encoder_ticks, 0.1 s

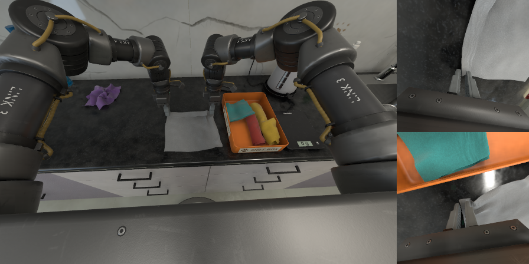R joints 103 2 -124 70 -65 30 -111, 582 -96 25, -13 0 -99, -99 0 13, 11. L joints 104 5 -127 73 -62 31 68, 583 126 25, -13 0 -99, -99 0 13, 12. Torso joints 689. Base. Head -3 56. Camera 121 -4 523, 56 -3 -83, -5 -100 0
3218,2075,635,2846,1313,2391,780,11,3234,2110,602,2881,1340,2396,2824,12,689,0,0,2048,2013,2686

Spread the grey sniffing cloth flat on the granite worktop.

3220,2075,637,2857,1313,2376,790,18,3235,2114,607,2891,1344,2380,2832,18,689,0,0,2048,2013,2686
